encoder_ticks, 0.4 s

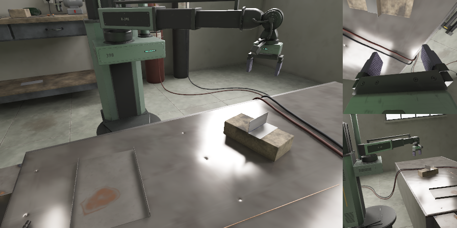R joints -40 157 157 0 -90 97, 596 460 716, -1 0 -100, -84 -54 0, 94. Torso joints 429. Camera 1192 -172 960, -82 32 -48, 38 92 -3
1592,157,157,2052,1023,3152,94,429

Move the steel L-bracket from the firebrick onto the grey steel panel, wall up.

1624,180,180,2046,1022,3293,94,429
